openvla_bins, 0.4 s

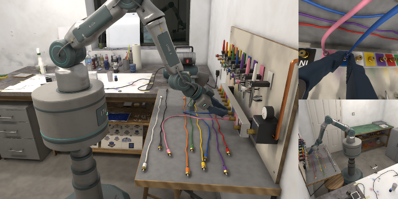R 325 48 964, 82 49 30, 6 -59 80, 12. Base. Camera 1363, -4 -92 -38

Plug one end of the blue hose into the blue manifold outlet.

138 128 126 128 128 129 19 128 128 128
